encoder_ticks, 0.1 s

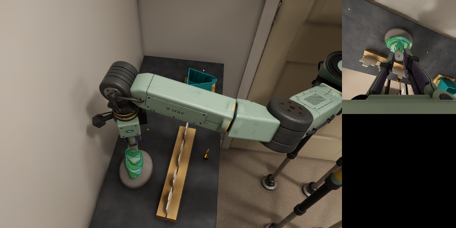R joints -55 113 93 61 68 98 -27, 800 242 181, 0 0 -100, 34 -94 0, 22. Torso joints 608. Camera 634 617 840, 9 -60 -80, -99 -15 0
1420,3331,3110,2745,2823,3165,1741,22,608

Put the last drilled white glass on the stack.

1426,3320,3117,2741,2832,3154,1743,18,608
